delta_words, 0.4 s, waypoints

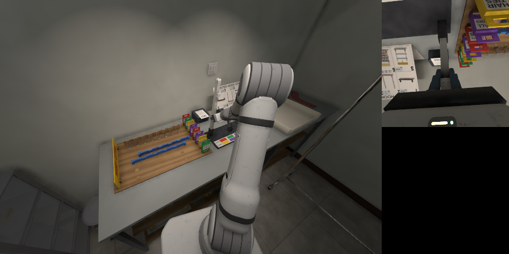R 155 526 696, -36 65 67, -88 0 -47, 20. Base. Head -14 41. Camera 715, 0 66 75, 100 0 0

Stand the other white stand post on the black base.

R down 10 near 1 tipaway 0 close 20 B500500500 E500500
